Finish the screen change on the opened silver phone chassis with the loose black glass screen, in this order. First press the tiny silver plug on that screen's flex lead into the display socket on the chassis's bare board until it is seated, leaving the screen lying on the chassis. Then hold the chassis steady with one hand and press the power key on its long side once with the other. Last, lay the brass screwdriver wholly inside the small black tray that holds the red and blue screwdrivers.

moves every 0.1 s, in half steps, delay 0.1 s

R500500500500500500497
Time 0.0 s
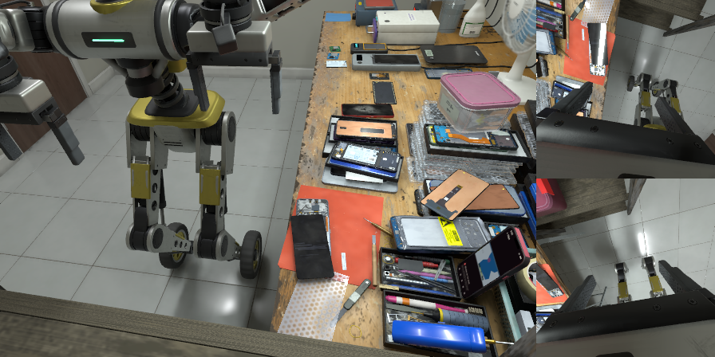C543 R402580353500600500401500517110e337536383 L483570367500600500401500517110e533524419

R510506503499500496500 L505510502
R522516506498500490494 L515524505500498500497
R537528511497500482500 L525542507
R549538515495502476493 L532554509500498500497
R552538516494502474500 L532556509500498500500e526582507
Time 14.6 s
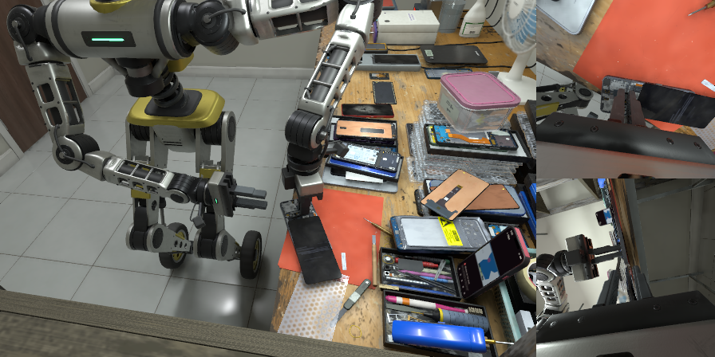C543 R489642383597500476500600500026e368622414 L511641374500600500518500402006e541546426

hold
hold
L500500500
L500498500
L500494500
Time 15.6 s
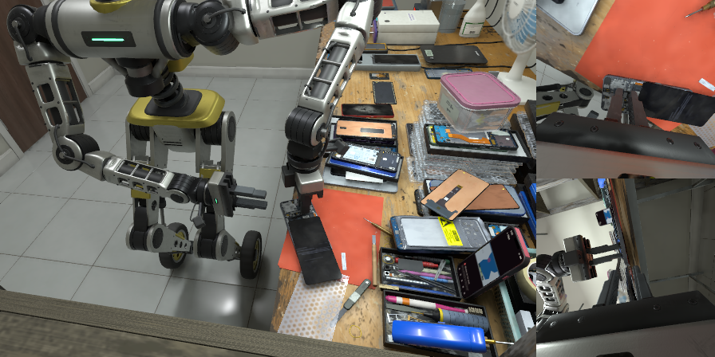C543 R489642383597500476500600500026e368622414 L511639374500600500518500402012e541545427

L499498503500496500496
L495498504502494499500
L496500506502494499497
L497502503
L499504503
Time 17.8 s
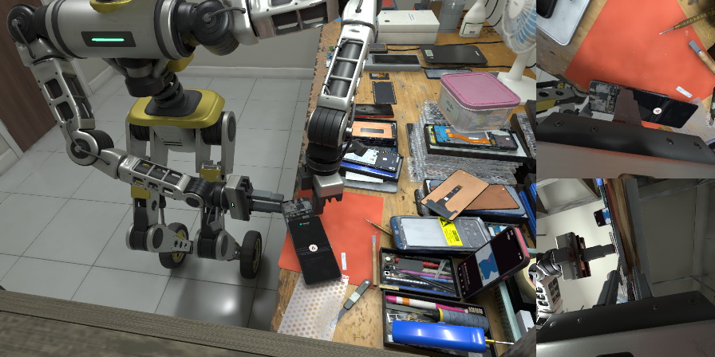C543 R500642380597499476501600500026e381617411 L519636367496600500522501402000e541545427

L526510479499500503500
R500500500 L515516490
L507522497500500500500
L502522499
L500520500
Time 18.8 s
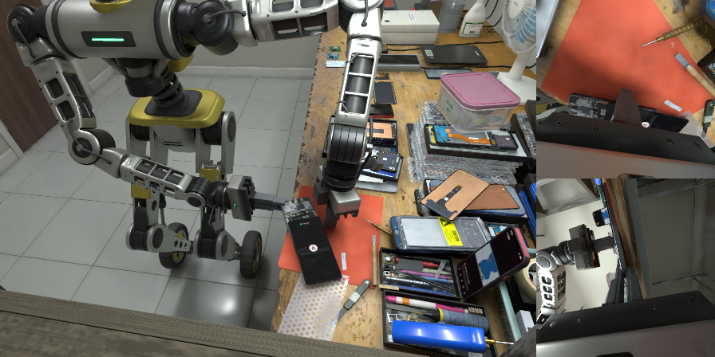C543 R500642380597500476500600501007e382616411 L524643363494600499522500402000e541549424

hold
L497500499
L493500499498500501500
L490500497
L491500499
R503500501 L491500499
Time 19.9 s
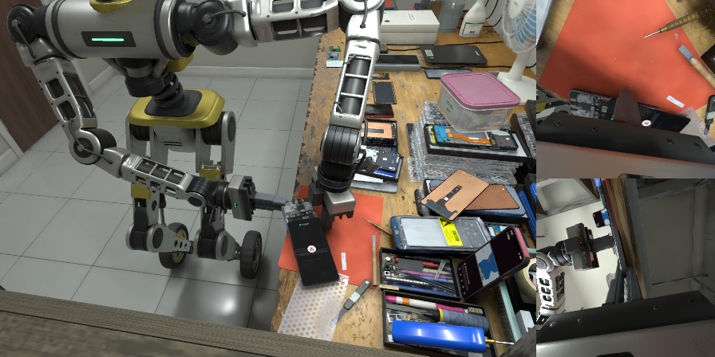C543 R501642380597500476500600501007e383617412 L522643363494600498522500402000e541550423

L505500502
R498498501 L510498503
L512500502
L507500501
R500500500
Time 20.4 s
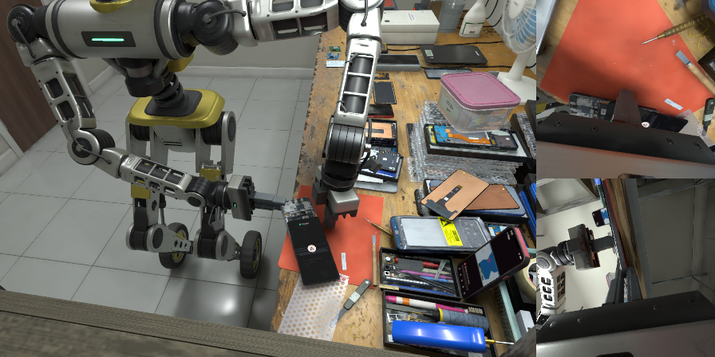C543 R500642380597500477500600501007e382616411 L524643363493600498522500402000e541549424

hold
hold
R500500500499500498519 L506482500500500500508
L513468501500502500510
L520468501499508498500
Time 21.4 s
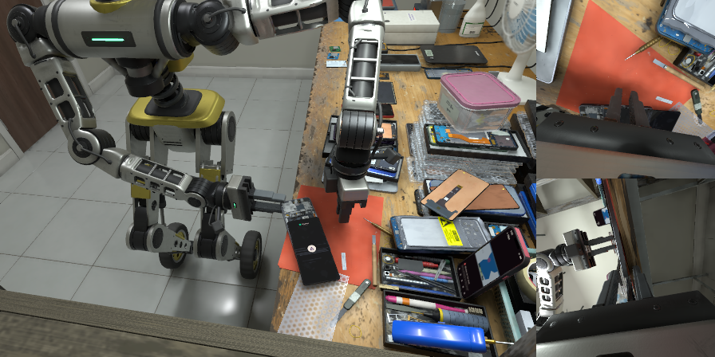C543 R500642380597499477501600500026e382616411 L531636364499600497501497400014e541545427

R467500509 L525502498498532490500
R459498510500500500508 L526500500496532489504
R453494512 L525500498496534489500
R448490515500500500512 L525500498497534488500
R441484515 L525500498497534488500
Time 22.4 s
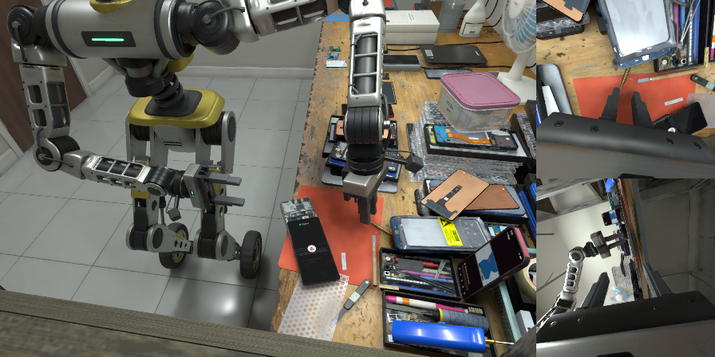C543 R474637386597500476501600500060e353624417 L545636363516598487441498419022e540541429

R486496503 L513500499500518494500
L509500501500512496503
L506500500499506498500
L502502499
hold
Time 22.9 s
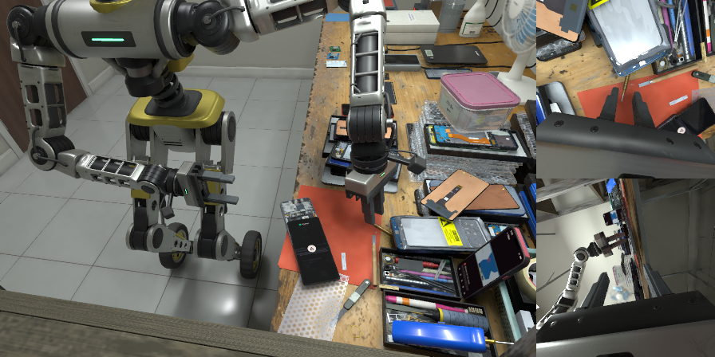C543 R471636387597500476500600500060e349624418 L547636363518597484432500427025e540540430

hold
hold
L505510496500500500495
L512520493500502500494
L512522493
L506518493
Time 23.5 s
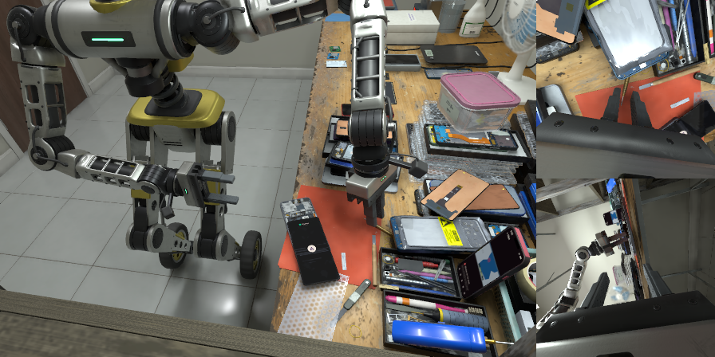C543 R471636387597500476500600500060e349624418 L549638362518597484432500427019e540542428

L505514496
L504512499
L502508499
hold
hold
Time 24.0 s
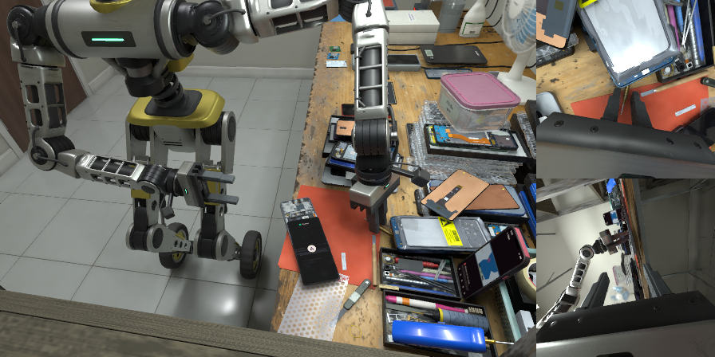C543 R471636387597500476500600500060e349624418 L550642361518597484431500427019e541544426

L500500500500500500492
hold
L500500500500500500495
hold
L500500500500500500497
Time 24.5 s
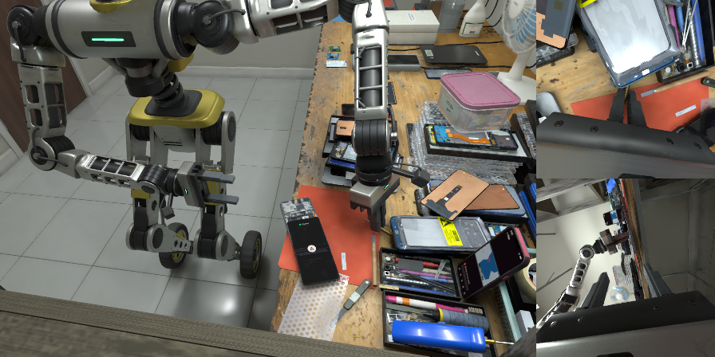C543 R471636387597500476500600500060e349624418 L550642361518597484431500427008e541544426

hold
L496498501
L487492512
L479486522
L469482530
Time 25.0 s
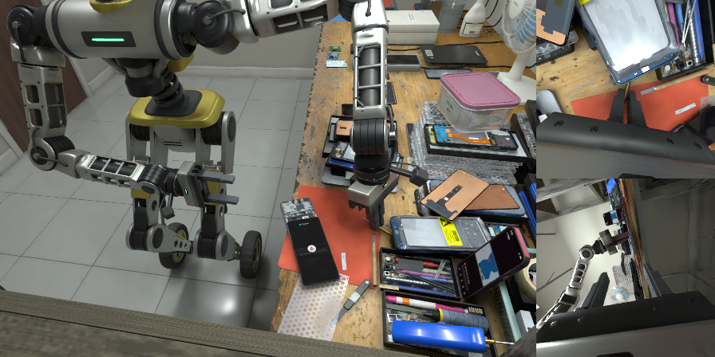C543 R471636387597500476500600501060e349624418 L549642362518597484431500427008e540543427

L468478532
L479466522e493472531
L489456511e492478529
L496458501
L498468501
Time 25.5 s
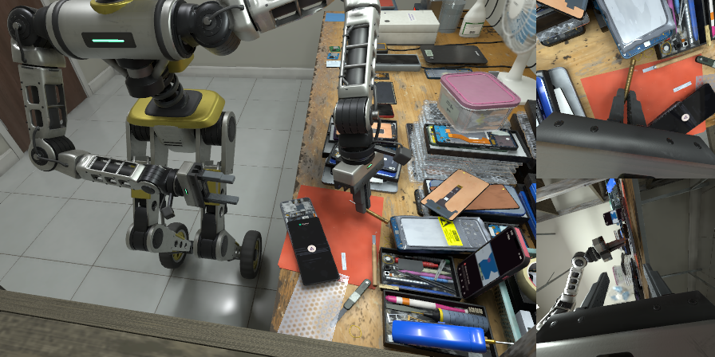C543 R471636387597500476500600500060e349625418 L542634368518597484431500427008e539536434

L500484500
hold
hold
hold
L505500485500494500500
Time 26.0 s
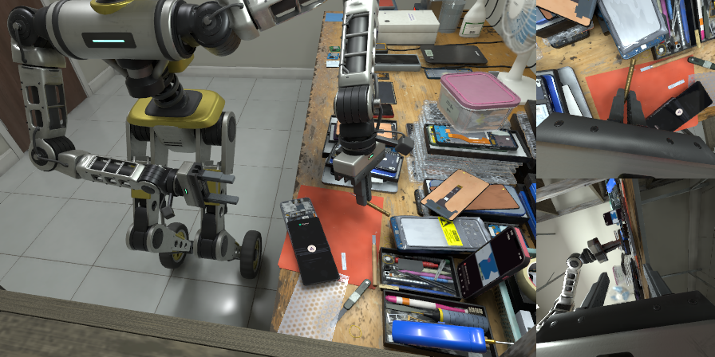C543 R471636387597500476500600500060e349625418 L542629368518597484431500427008e538534436

L509498468499486498500
L511498452499480498500
L514498443497476499500
L518500432497470499500
L520498425499468496500
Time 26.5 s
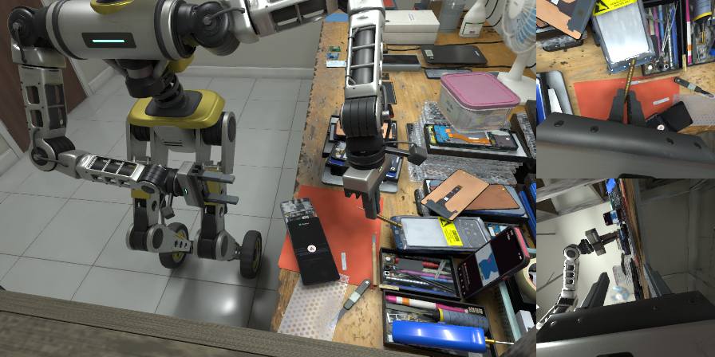C543 R471636387597500476500600500060e349625418 L545629357521597486445500417008e540541429

L518498422499466496500
L519498423497466499500
L518500432497470499500
L519504445499474496500
L521514461499484498500
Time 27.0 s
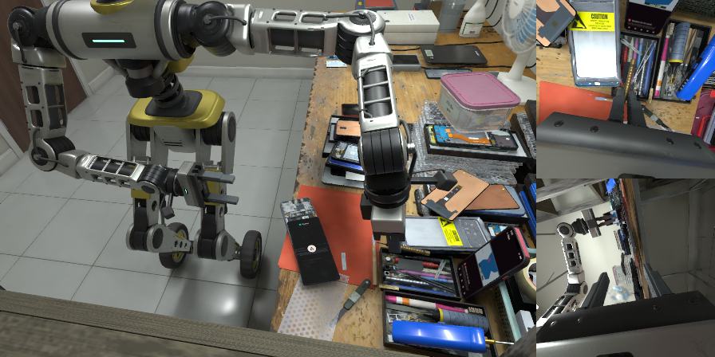C543 R471636387597500476500600501060e349625418 L551629337526596492472500404008e540561414

L525524477499494498500
L525524488
L519520493
L512512497
L504506500
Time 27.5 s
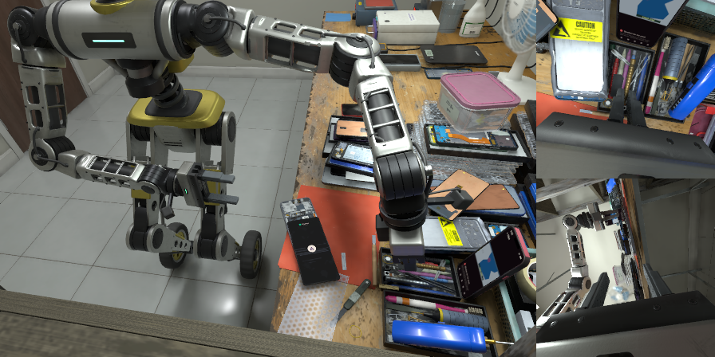C543 R471636387597500476500600501060e349625418 L556634332527596494477500403008e537569407

hold
hold
hold
L500510506500498500500
L500520511501494502500
L500518511
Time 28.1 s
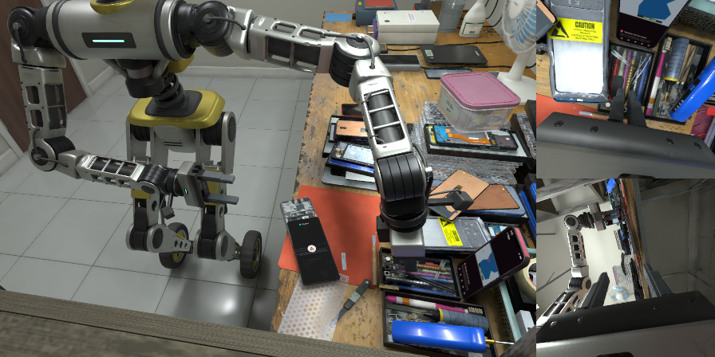C543 R471636387597500476500600500060e349625418 L557635332527596493477500403008e537569407

L500514504
L499510503
L500510500
hold
L500504500
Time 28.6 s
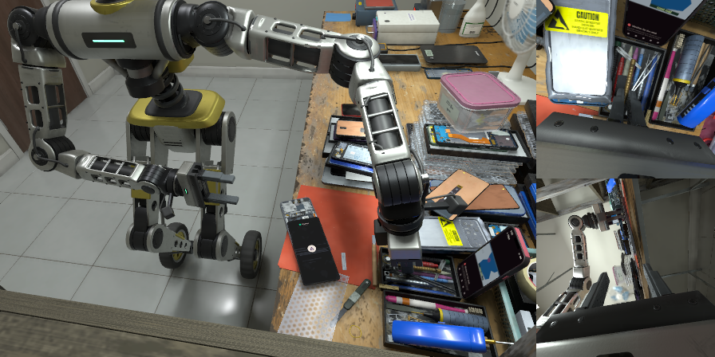C543 R471636387597500476500600500060e349625418 L557639334527596494480500402008e537569407

hold
hold
hold
L500502500500500500505
hold
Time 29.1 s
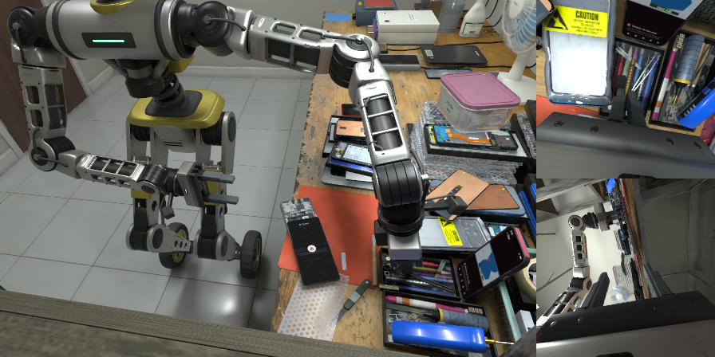C543 R471636387597500476500600500060e349625418 L557639334527596494480500402008e537569407

hold
hold
hold
hold
L500500500
L496486501
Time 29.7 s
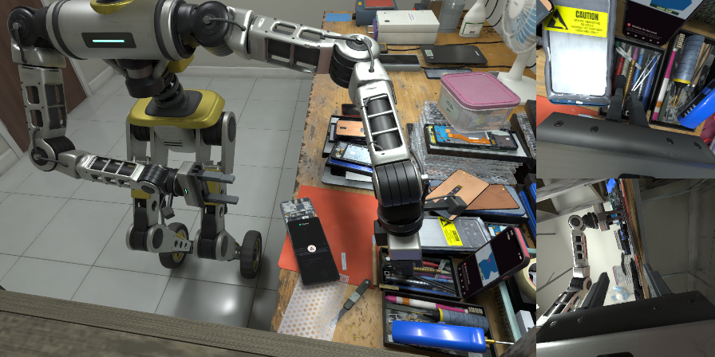C543 R471636387597500476500600500060e349625418 L557639334527596494480500402012e537570407

L492468501
L487450499
L478444498
L461444505
L444446510500500500531
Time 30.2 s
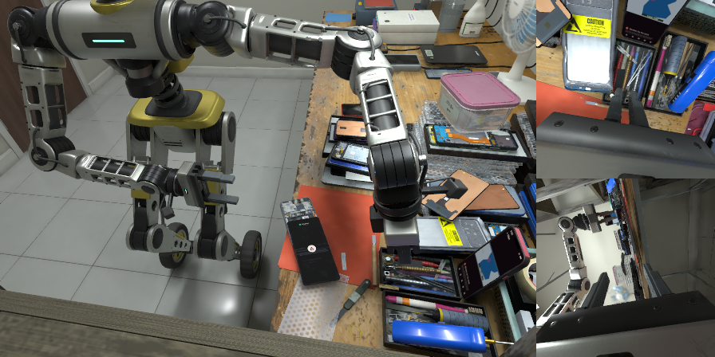C543 R471636387597500476500600500060e349625418 L552628334527596494480500402013e538566409

L442454512
L448462510500500500534
L460472508
L473480507
L484490504
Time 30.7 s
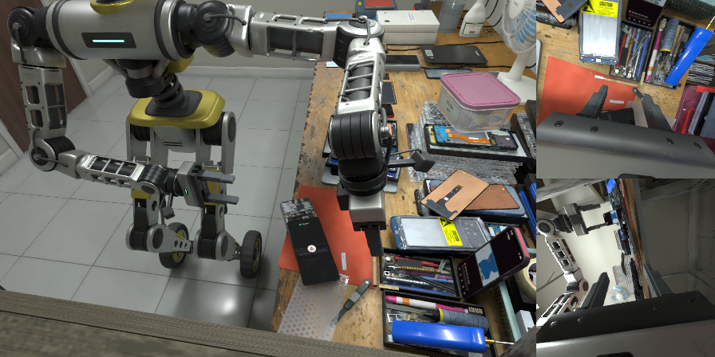C543 R471636387597500476500600500060e349625418 L539618337527596494480500402061e539563411

hold
hold
hold
hold
hold
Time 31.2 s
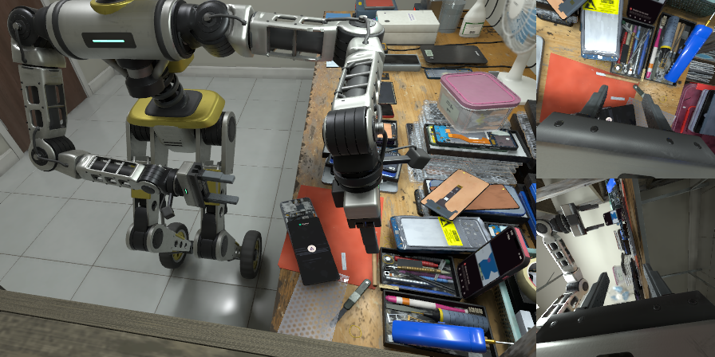C543 R471636387597500476500600500060e349625418 L538617337527596494480500402061e539563411

hold
hold
hold
hold
hold
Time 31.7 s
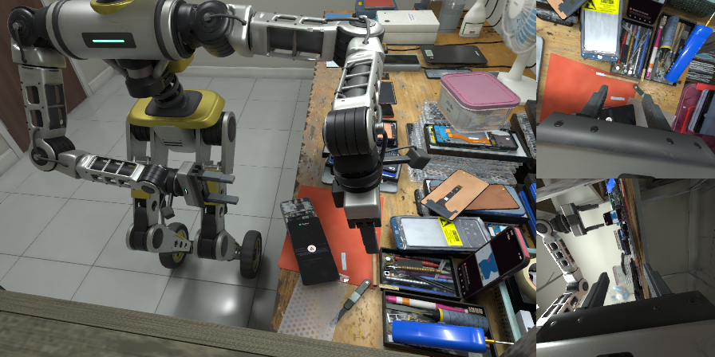C543 R471636387597500476500600500060e349625418 L538617337527596494480500402061e539563411

done
